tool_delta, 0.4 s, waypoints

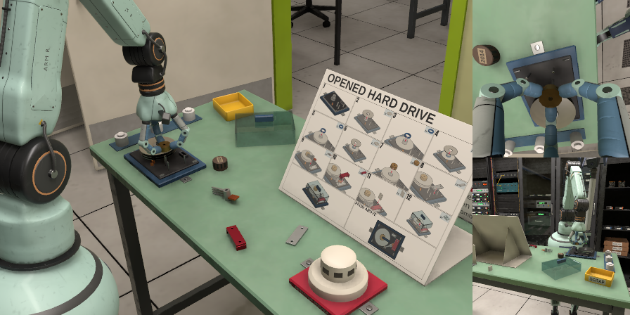R -218 686 1200, 5 100 -5, -99 6 13, 26, tips 0 -22 132, 18 10 132, -18 10 131. Base. Camera 748, -3 51 86, 100 6 0

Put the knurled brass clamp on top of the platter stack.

R461526499500501444485t500506496i491494494m508495496
